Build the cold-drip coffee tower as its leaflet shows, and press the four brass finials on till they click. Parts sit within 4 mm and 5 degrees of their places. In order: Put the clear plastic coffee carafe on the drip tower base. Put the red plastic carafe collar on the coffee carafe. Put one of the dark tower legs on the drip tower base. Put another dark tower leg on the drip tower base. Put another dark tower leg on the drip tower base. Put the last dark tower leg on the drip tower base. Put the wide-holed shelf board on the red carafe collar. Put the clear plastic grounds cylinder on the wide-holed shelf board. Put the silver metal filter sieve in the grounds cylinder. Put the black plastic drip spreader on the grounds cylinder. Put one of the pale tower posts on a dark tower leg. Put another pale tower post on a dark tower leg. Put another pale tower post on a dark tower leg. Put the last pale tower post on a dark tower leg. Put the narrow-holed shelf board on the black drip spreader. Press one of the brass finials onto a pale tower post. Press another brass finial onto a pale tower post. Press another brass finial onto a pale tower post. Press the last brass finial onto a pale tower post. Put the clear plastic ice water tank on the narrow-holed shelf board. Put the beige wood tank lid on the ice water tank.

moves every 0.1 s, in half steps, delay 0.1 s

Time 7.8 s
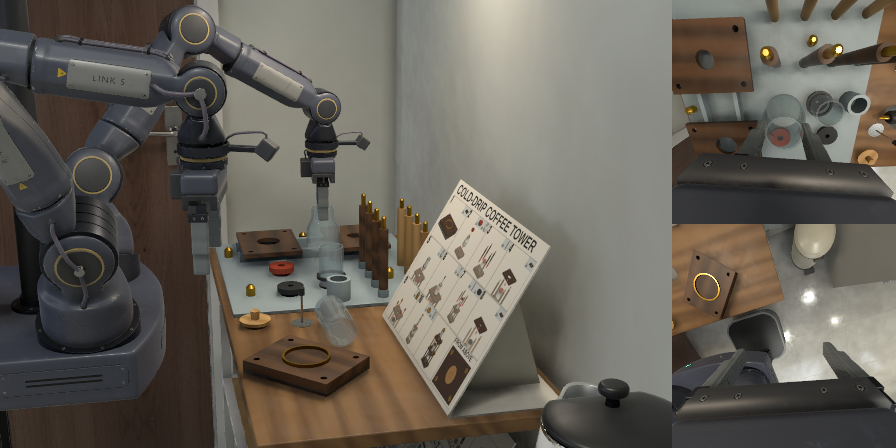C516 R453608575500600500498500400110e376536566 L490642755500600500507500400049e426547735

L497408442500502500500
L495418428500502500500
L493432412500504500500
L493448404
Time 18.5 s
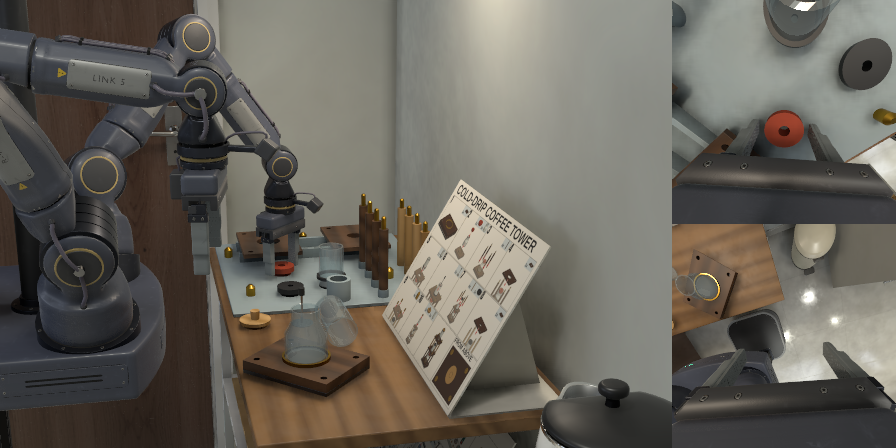C516 R453608575500600500498500400110e377536566 L468675754500600500442500419070e424552744

hold
hold
hold
L498494500
L498478498
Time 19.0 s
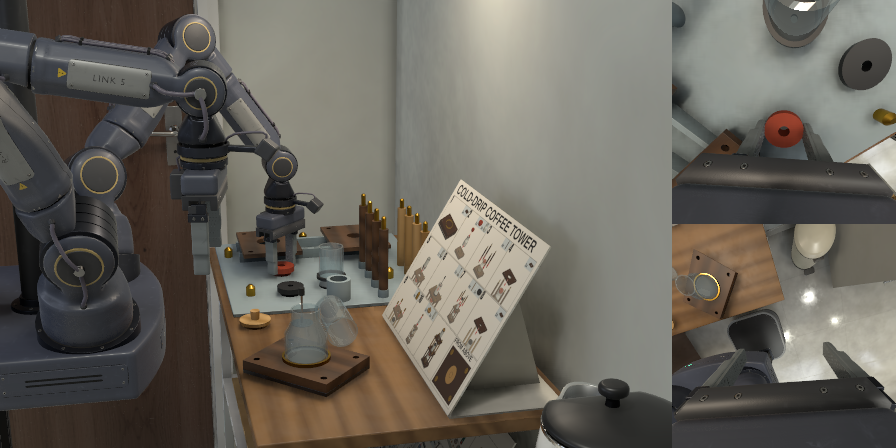C516 R453608575500600500498500400110e377536566 L468675754500600500442500419052e424552744

L500460494
L502442472
L507432446
L509434422
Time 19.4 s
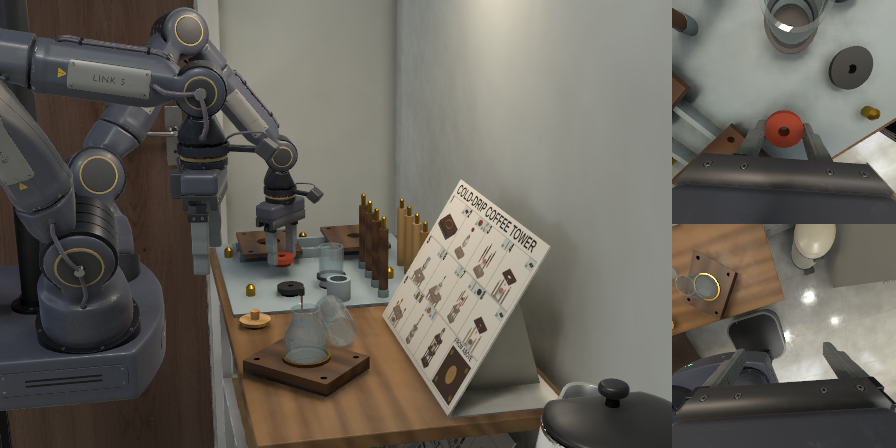C516 R453608575500600500498500400110e376536566 L468667752500600500442500419052e420547742

L511442408
L513448400
L513454396498498500500
L511460396
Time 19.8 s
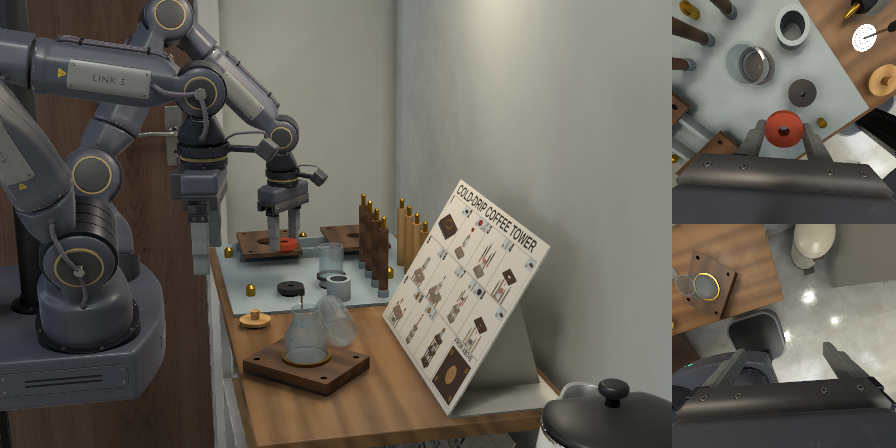C516 R453608575500600500498500400110e377536566 L471654733500600501442501419052e416540733

L513462394
L513466394500500500500
L513468392
L513470392
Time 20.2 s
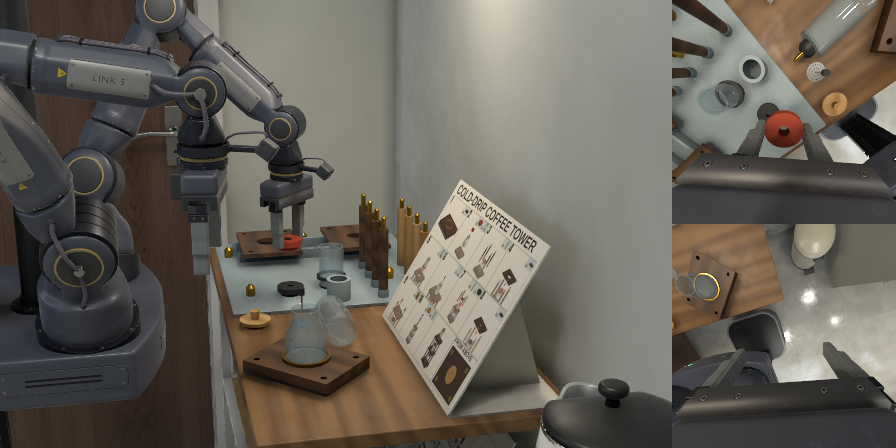C516 R453608575500600500498500400110e377536566 L474646710500600500443500418052e416537725

L513472392500498500500
L513474392
L515476392
L513480392
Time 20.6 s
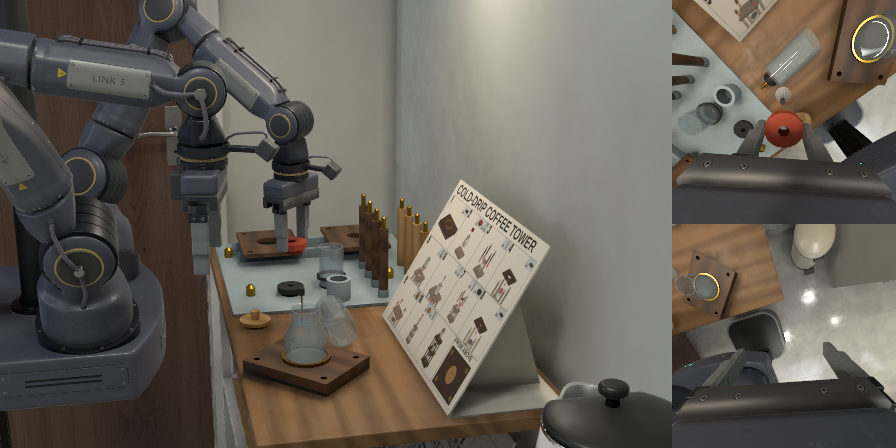C516 R453609575500600500498500400110e377536566 L477640687500600501444501417052e421536716

L513484390
L513486390
L513490388498498500500
L513496390
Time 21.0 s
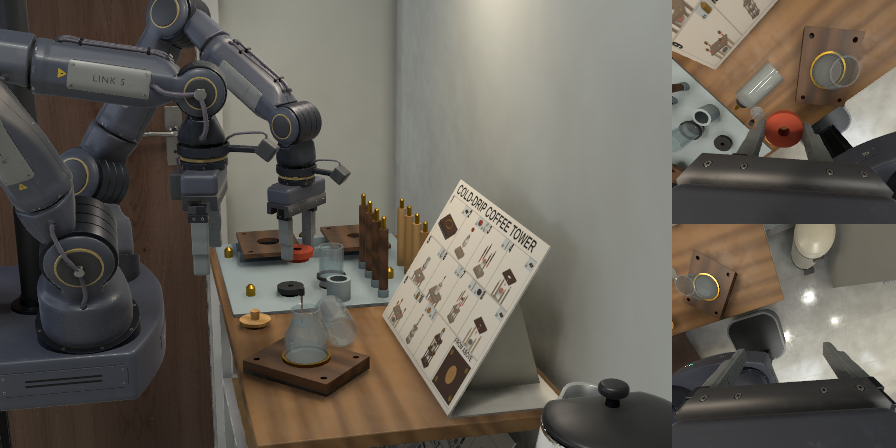C516 R453609574500600500498500400110e377536566 L481637663500600501444501417052e428538704

L513504396
L511516408
L509528430
L504536460
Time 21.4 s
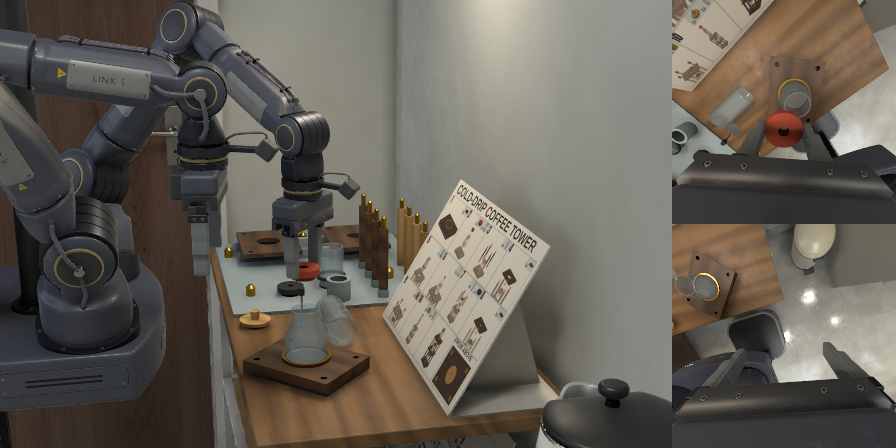C516 R453609574500600500498500400110e376536566 L484638640499600501444500417052e435543689

L500536484
L498526498
L498514502
L498506502
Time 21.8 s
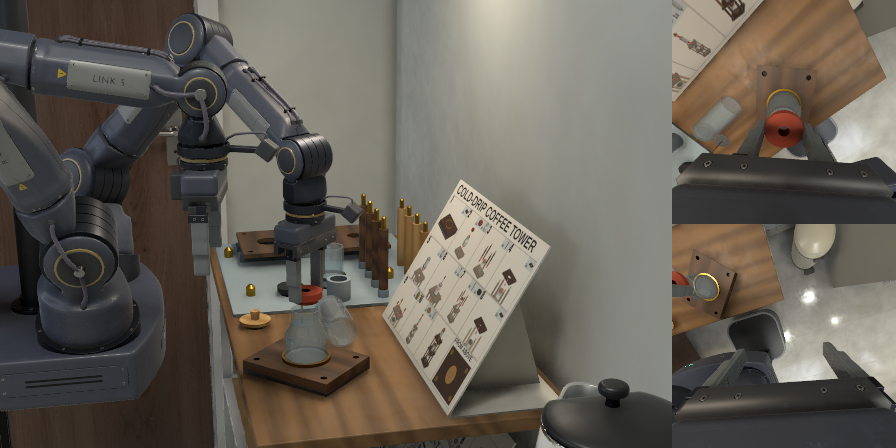C516 R453609574500600500498500400110e376536566 L485645634500600500444500417052e439547684

L498502502
L498500502
hold
hold
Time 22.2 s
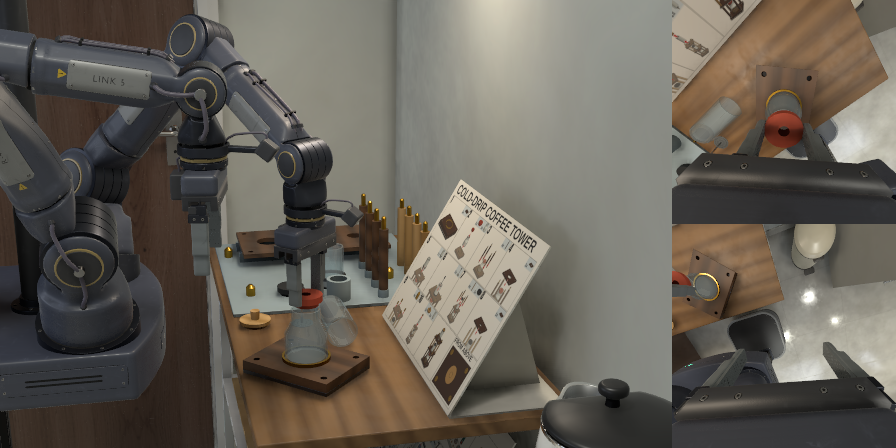C516 R453609574500600500498500400110e377536566 L485646634500600500444500417052e439548684

hold
hold
hold
L496498504
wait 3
L498500502
L498504502
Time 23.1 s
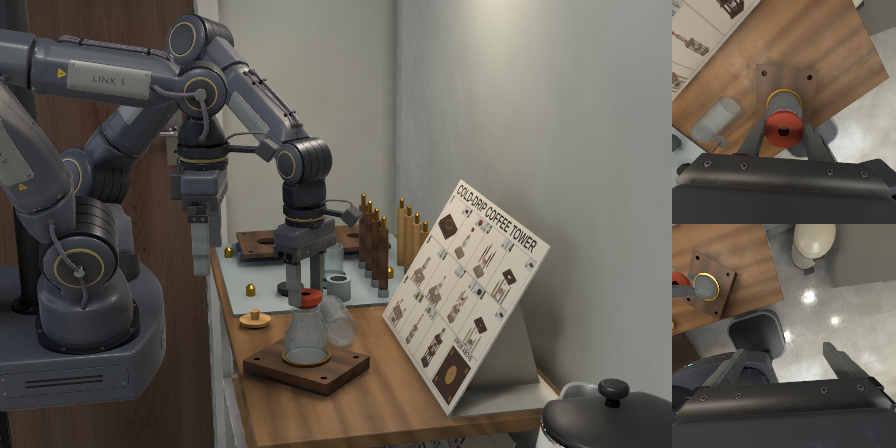C516 R453609574500600500498500400110e377536566 L485646635500600500444500417052e439547684

L498506502
L498508502
L498508502
L498508502
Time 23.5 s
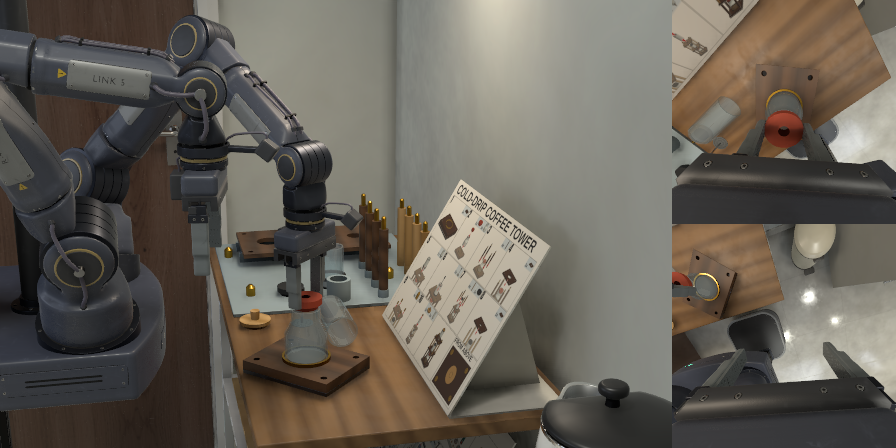C516 R453609574500600500498500400110e377536566 L485648635500600500444500417052e439548683

L498506502
L496506502
L496506502
hold
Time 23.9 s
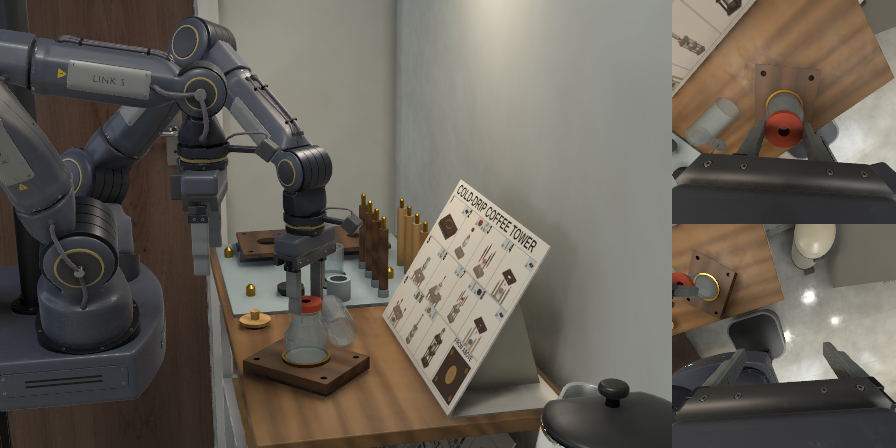C516 R453609574500600500498500400110e377536566 L485650635500600500444500417052e440549683

hold
hold
hold
L498500502500500500515
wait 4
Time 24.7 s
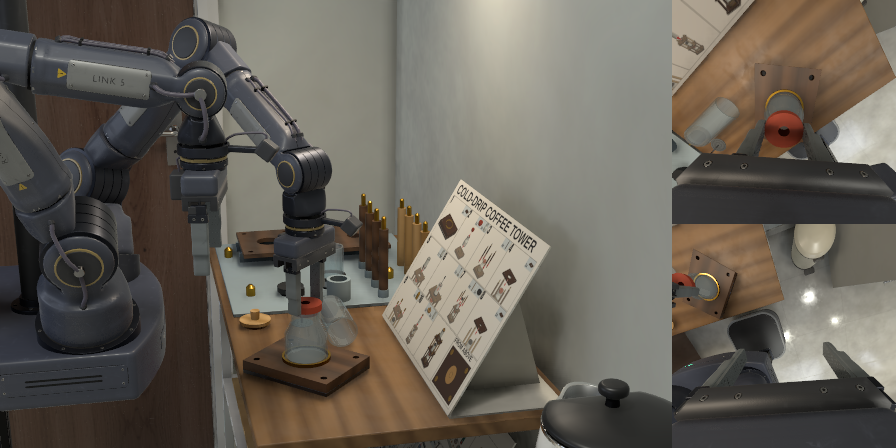C516 R453609574500600500498500400110e377536566 L484650635500600500444500417058e440549683

hold
L498486500
L498468500
L500448508500500498495
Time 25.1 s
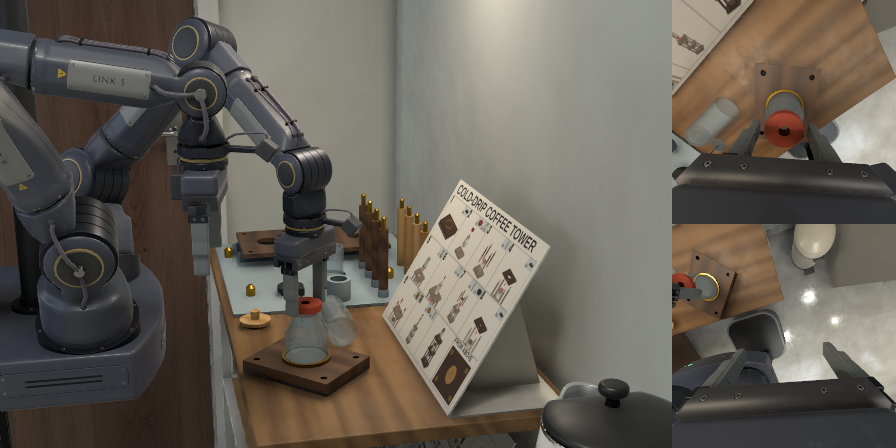C516 R453609574500600500498500400110e377536566 L485649635500600500444500417067e440548683

L506434522
L516432542500498500488
L527434566
L535442586500498500487
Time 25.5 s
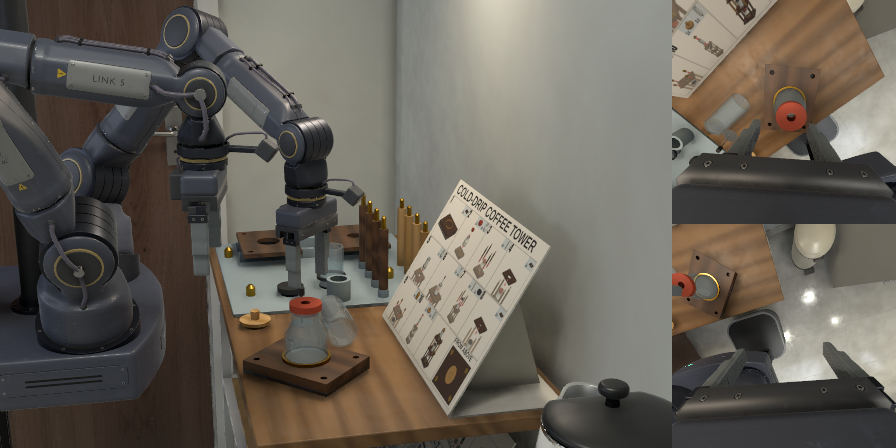C516 R453609574500600500498500400110e376536566 L486637639500600500445501417061e436544688

L537450594500496500500
L537460596500496500493
L539464598
L539470598500498500500
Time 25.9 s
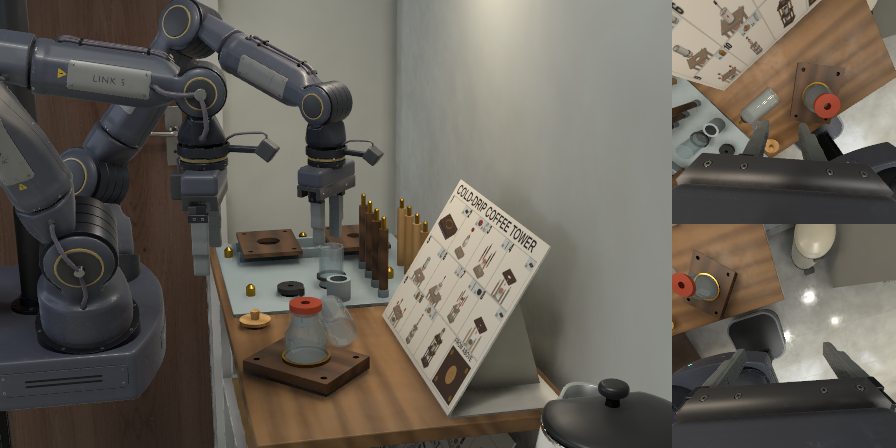C516 R453609574500600500498500400110e377536566 L495626658500600500447500415041e433541700

L541474600500496500500
L541478600500496500500
L541482600
L541488600500496500503
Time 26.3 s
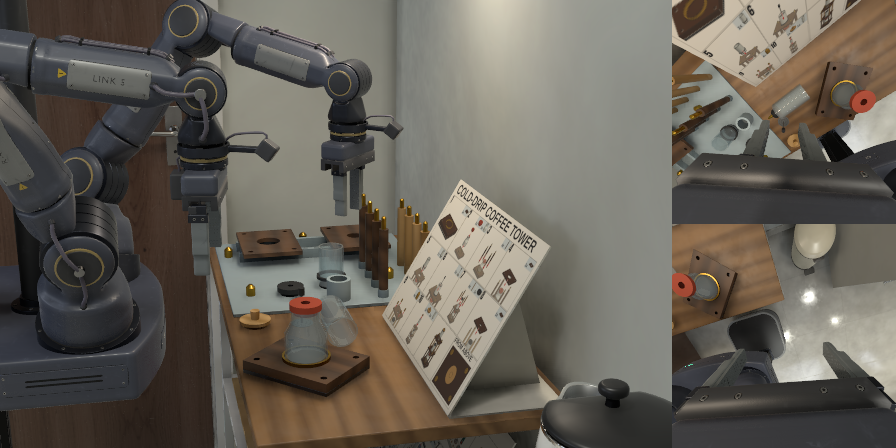C516 R453609574500600500498500400110e377536566 L504620680500600500449500414041e434542709

L541492600
L543500602502498498500
L541508602502498498500
L537520592500496500495
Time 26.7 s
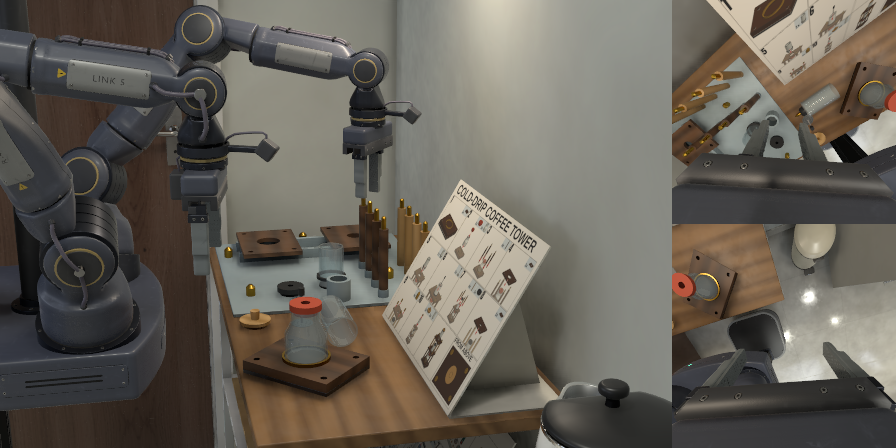C516 R453609575500600500498500400110e376536566 L513619702500600500450500413044e437547715

L529532576
L520540550
L510542524502500498505
L502534506
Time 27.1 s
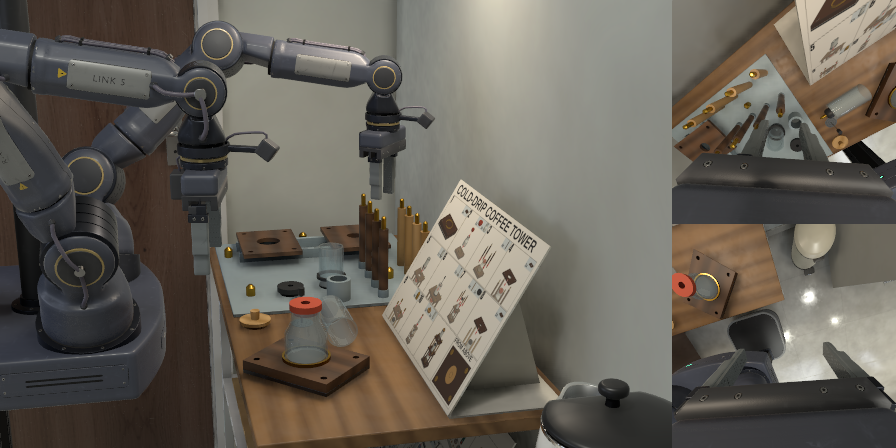C516 R453609575500600500498500400110e376536566 L520625718500600499452499412044e443554721

L498522502
L498512500
hold
hold
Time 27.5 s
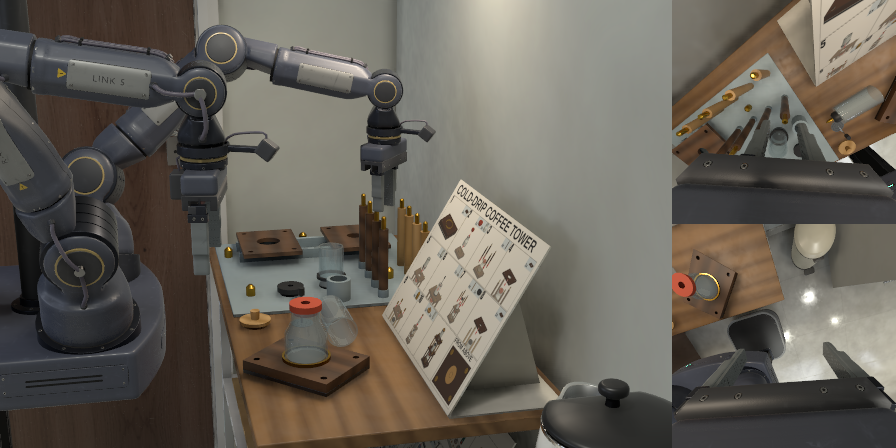C516 R453608575500600500498500400110e376537566 L521631719500600500452500412039e444556721

hold
hold
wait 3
L498512500
L498530500
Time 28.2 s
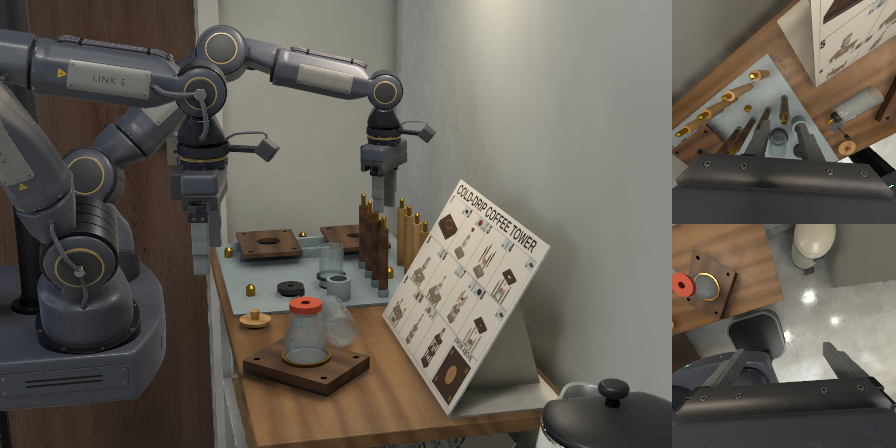C516 R453608575500600500498500400110e376536566 L521631719500600500452500412039e444555721

L498544500498500500500
L498548500
L498552500
L498552500
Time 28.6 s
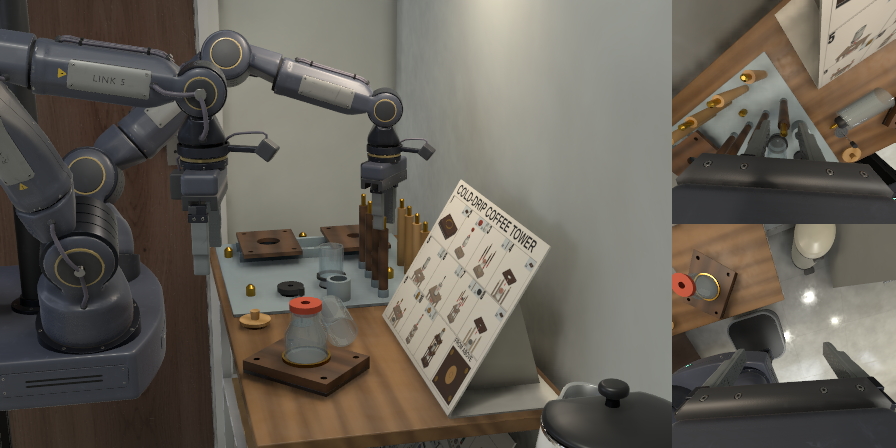C516 R453608575500600500498500400110e376536566 L521641719500600499452500412039e446558722

L498542500
L498528500
L498518500
L498512500
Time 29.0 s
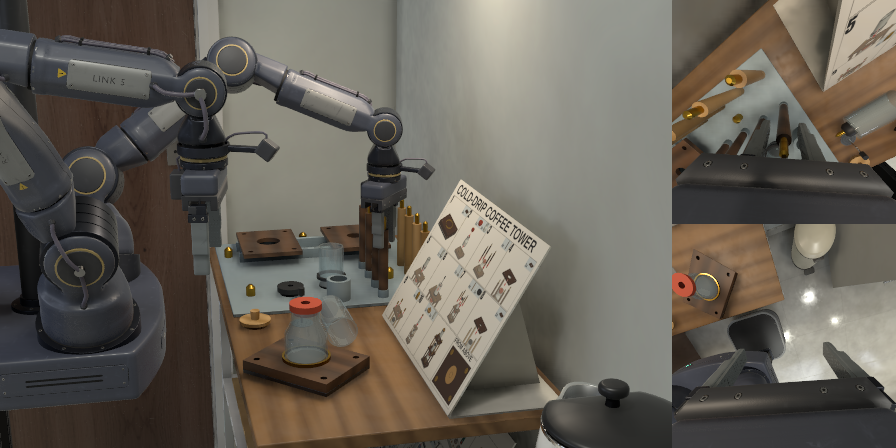C516 R453608575500600500498500400110e376536566 L521650719500600499452500412039e448561722

hold
hold
L498498502500500500470
hold
hold
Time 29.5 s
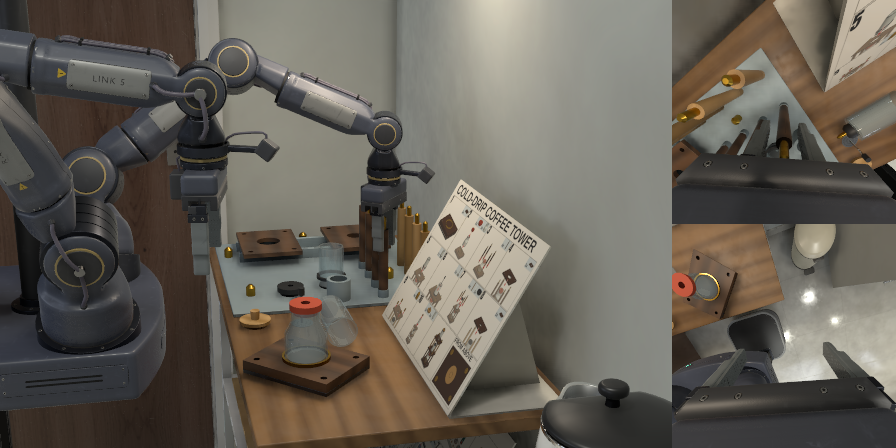C516 R453608575500600500498500400110e376536566 L521651719500600500452500412039e449562722

hold
hold
hold
L498496500
L498482500
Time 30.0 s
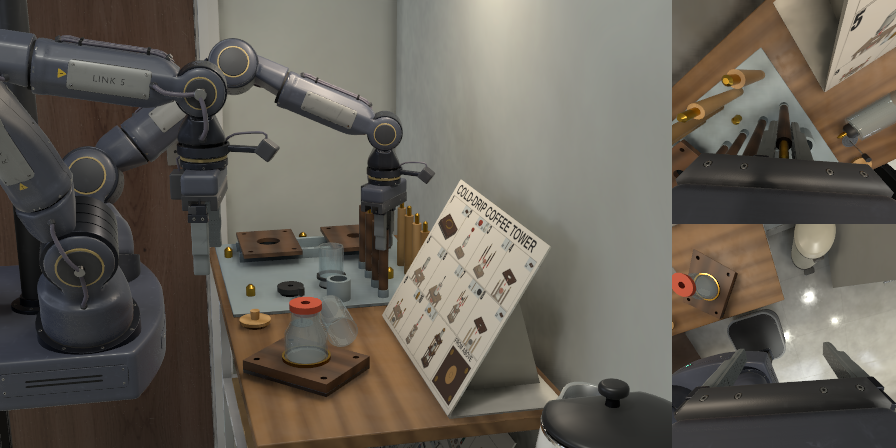C516 R453609575500600500498500400110e376536566 L521651719500600499452500412018e449562722

L498464498
L498452494
L496444486
L490440462
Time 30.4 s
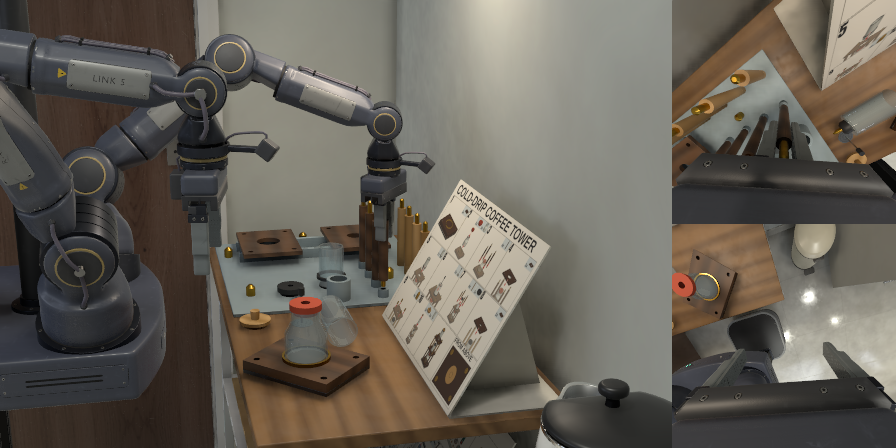C516 R453608575500600500498500400110e376536566 L521645718500600499452500412018e447559722

L487440436500502500500
L483450414
L479462404500502500500
L477472396500504500500
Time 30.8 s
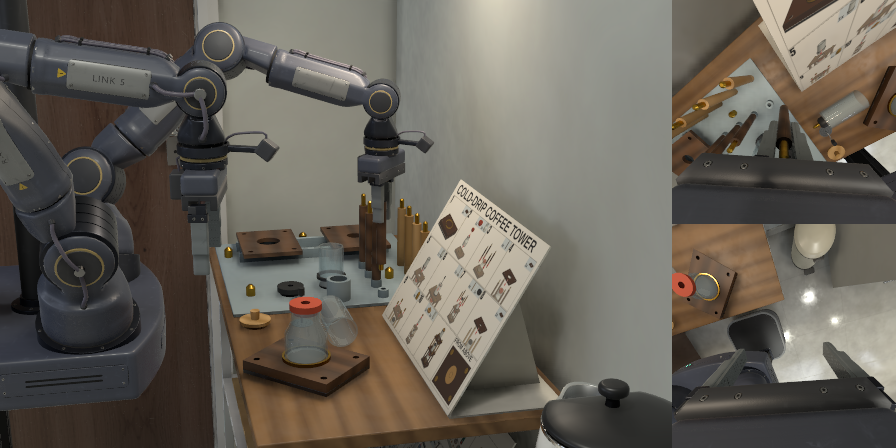C516 R453608575500600500498500400110e376536566 L519633706500600500451500413018e444553716

L479478396
L479486396500504500500
L479490394
L479494394498504500500
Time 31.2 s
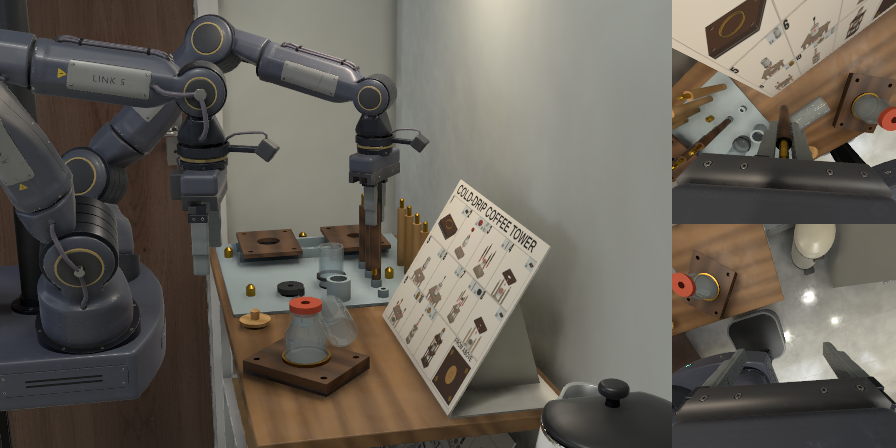C516 R453609574500600500498500400110e376536566 L514628683500600500449500414018e442549707

L477498394
L477506398500504500500
L479510398
L479520398500502500500
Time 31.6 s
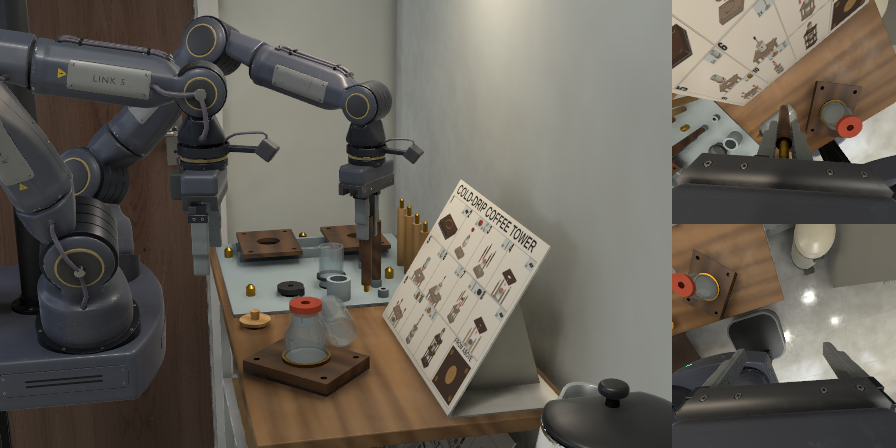C516 R453609574500600500498500400110e376536566 L510629660500600500446500416018e443550696

L481528404498502500500
L483540420498502500500
L487548440
L490548466500502500500
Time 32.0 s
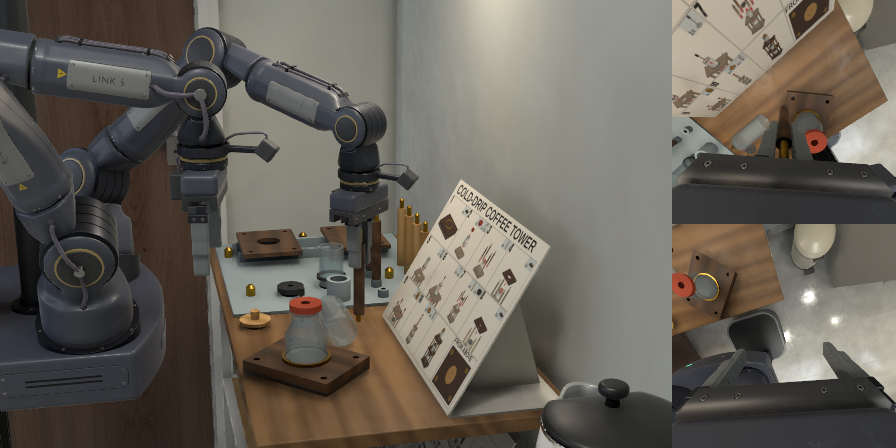C516 R453609574500600500498500400110e376536566 L506635639500600500445500416018e445554684

L496538488
L498524500
L498514502
L498506502
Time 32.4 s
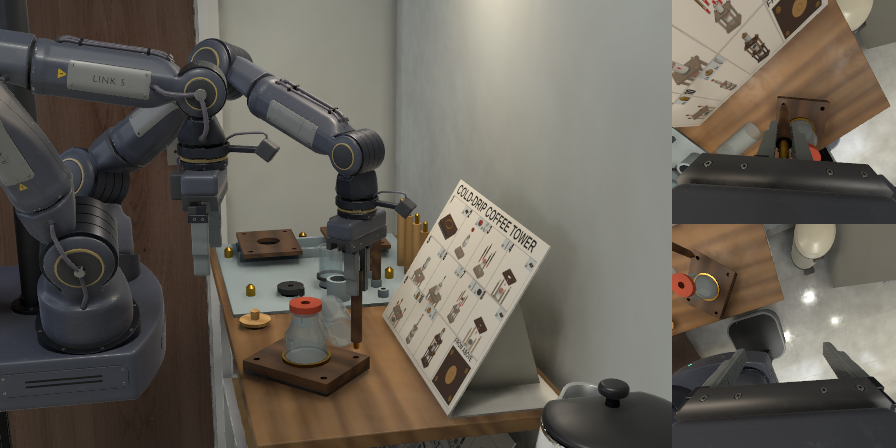C516 R453609574500600500498500400110e376536566 L506644635500600500445500417018e448557680

hold
hold
L498498502
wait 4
L496502502
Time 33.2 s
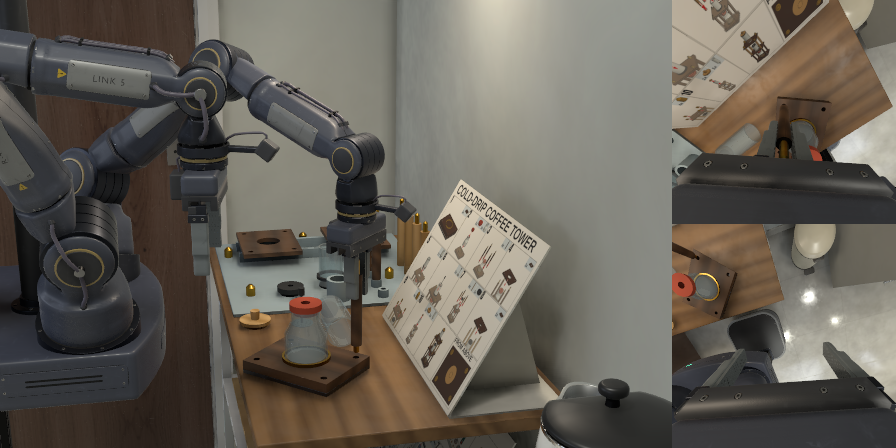C516 R453609574500600500498500400110e376536566 L506645635500600500445500417018e448558680

L496508502
L496510502500500498500
L496510502
L498508502
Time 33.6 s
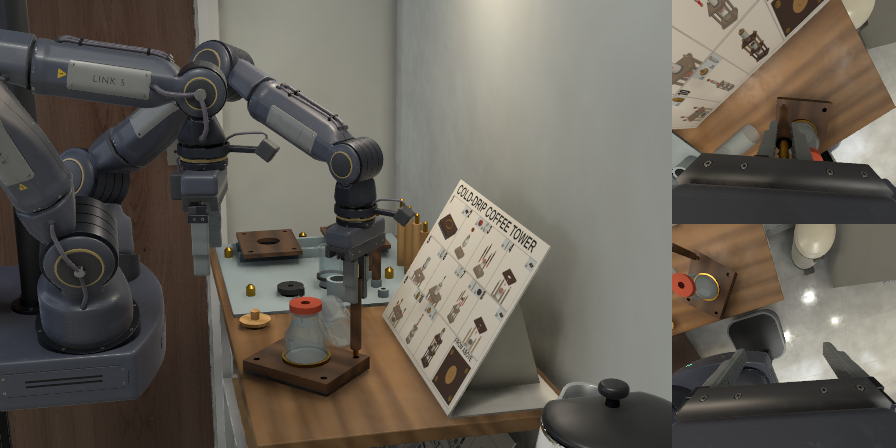C516 R453609574500600500498500400110e376536566 L505647635500600500444500417018e448558680

L498508502
L498508502
L498508502
L498508502
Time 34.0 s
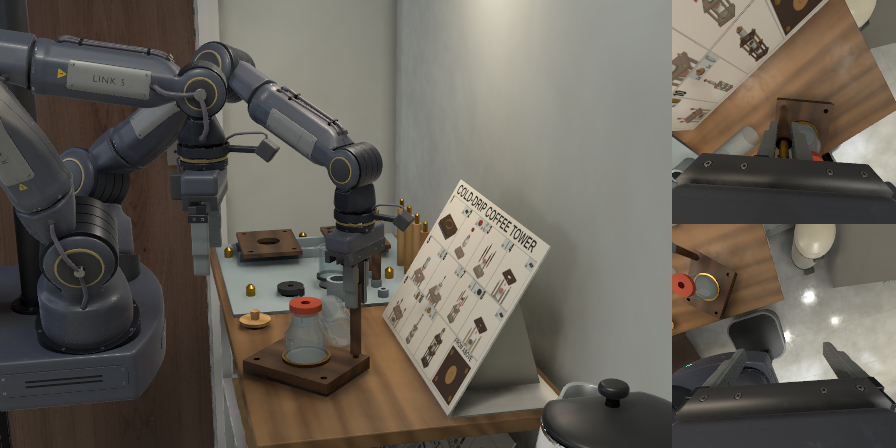C516 R453609574500600500498500400110e376536566 L505649635500600500444500417018e448559680

L498508500
L498506500
hold
hold
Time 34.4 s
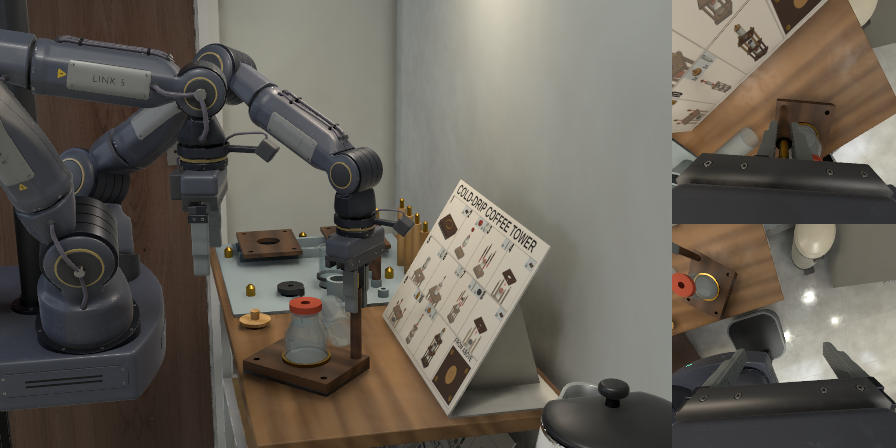C516 R453609574500600500498500400110e376536566 L505651635500600500444500417018e449559679

L498500502500500500514
L498500502500500500513
hold
hold
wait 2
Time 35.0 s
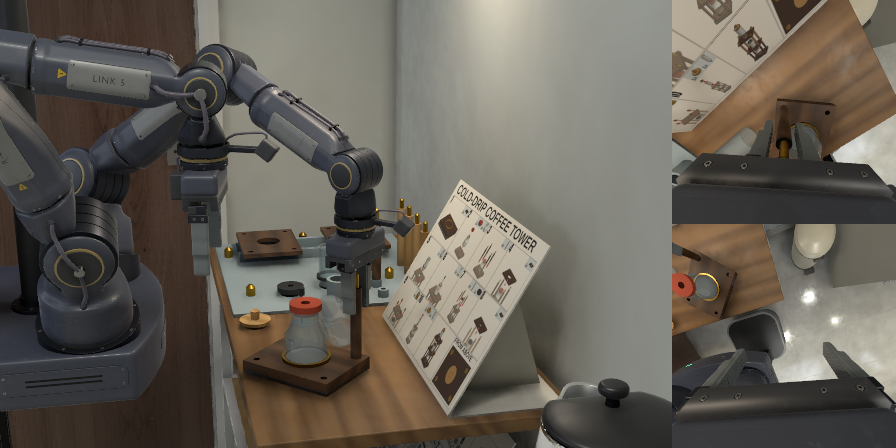C516 R453609574500600500498500400110e376536566 L505651635500600500445500417031e449560679

L498490502
L498470502
L498448500
L498432500
L498424502
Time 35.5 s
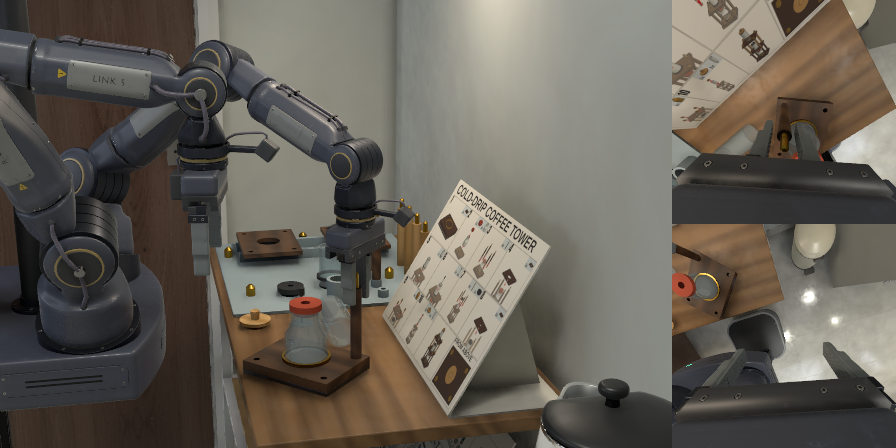C516 R453609574500600500498500400110e376536566 L505645635500600500445500417031e448557680

L498424504
L498428514500500500505
L502432536
L507440564500498500504
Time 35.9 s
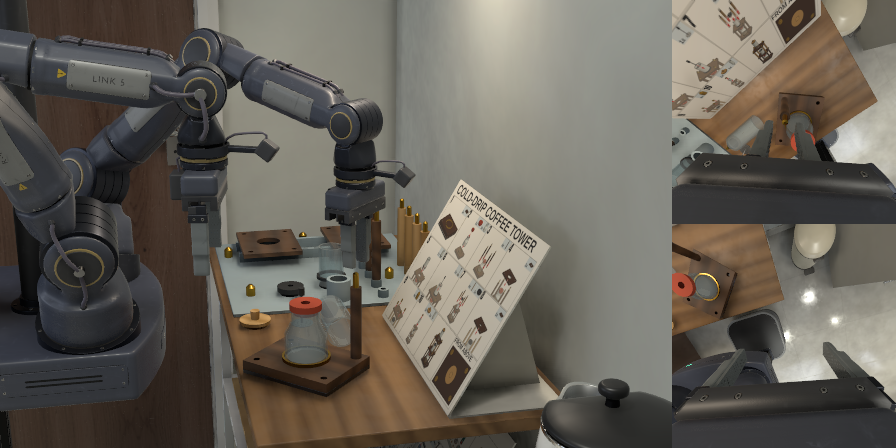C516 R453609574500600500498500400110e376536566 L505629636501600500444500417031e444553682

L511450588
L511462604500498502500
L511470612500496502500
L511478612500496500504
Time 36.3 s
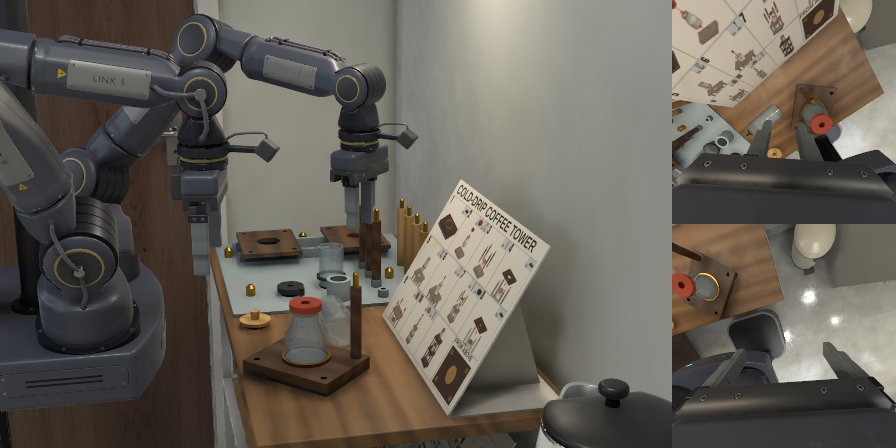C516 R453609574500600500498500400110e376536566 L508618653500600499445500416035e441547692

L513482610
L513486612502498500500
L513492612
L513496614500496500500
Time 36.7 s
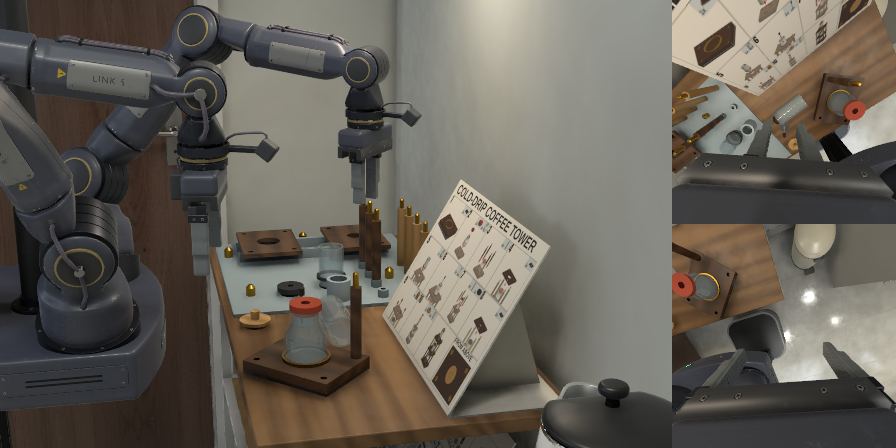C516 R453609574500600500498500400110e376536566 L511615677500600500447500415037e438545704

L513498614500496500500
L511504612500496500500
L511508610
L513512612500498500500
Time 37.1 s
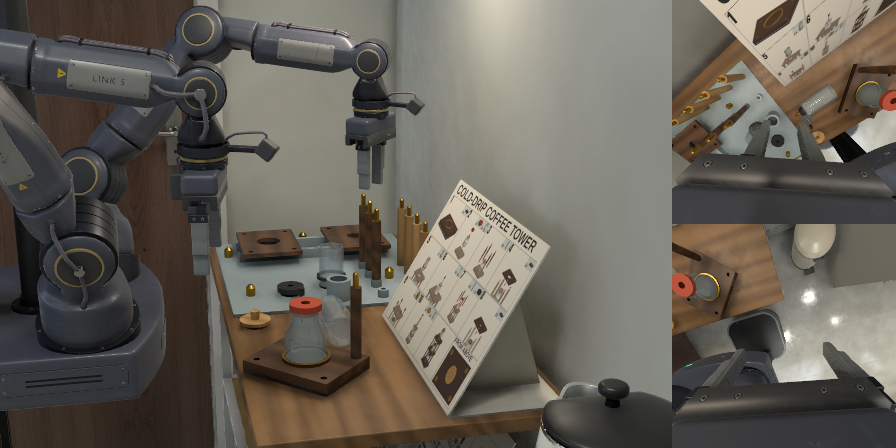C516 R453609575500600500498500400110e376536566 L514615701500600500449500414039e437546714

L513520610500498500500
L511530602502498500500
L509542588502498500500
L507548562
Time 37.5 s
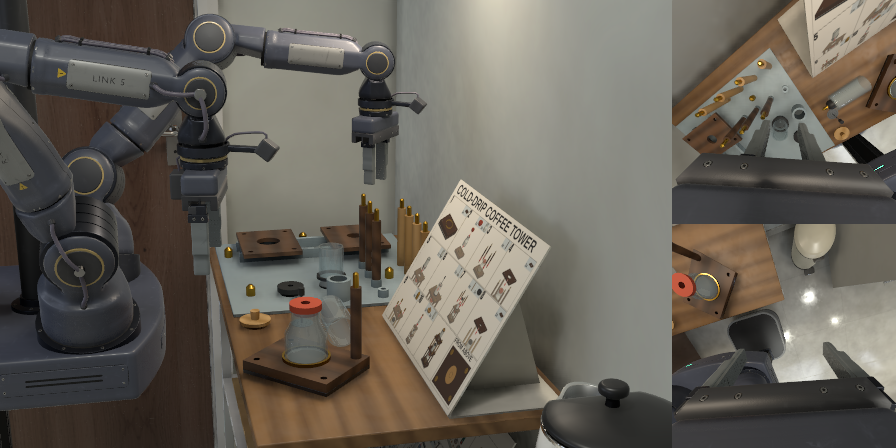C516 R453608575500600500498500400110e376536566 L517619725499600500451499413039e439551723

L504548536
L500538512
L496526502
L498514500
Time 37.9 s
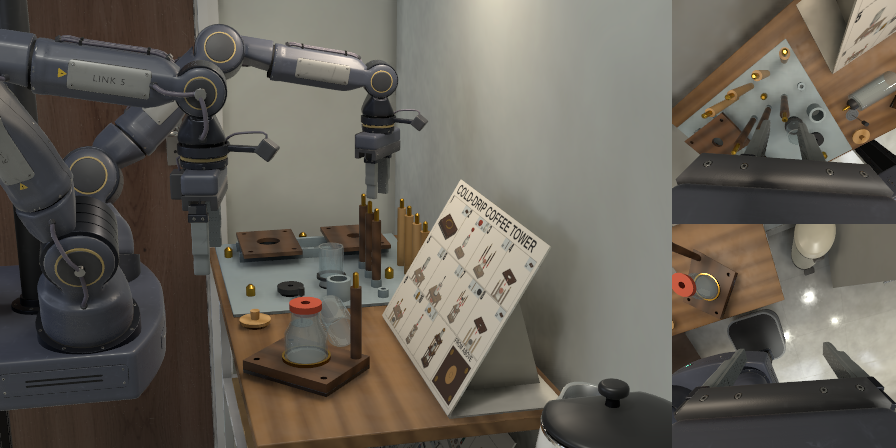C516 R453608575500600500498500400110e376536566 L518629734499600500451500413039e442556727

L498504500500498500500
hold
hold
L498512498
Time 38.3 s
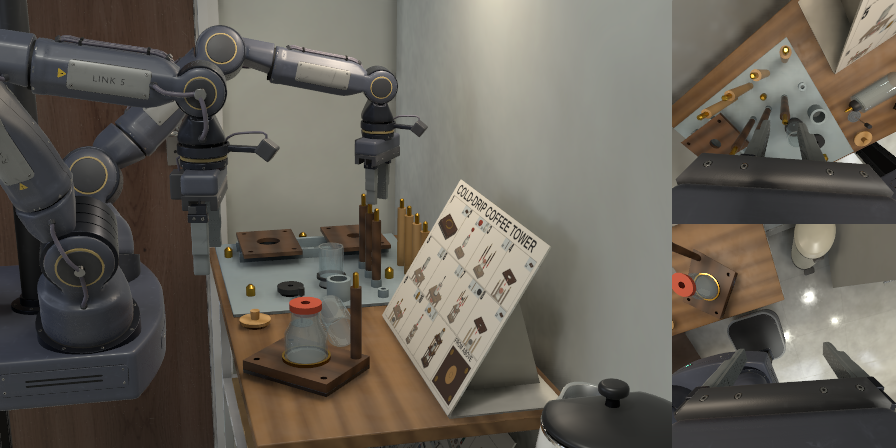C516 R453608575500600500498500400110e376536566 L518631734499600500452500412039e442556727

L498530498500500498500e502508510
L498544500
L498550500
L498552500
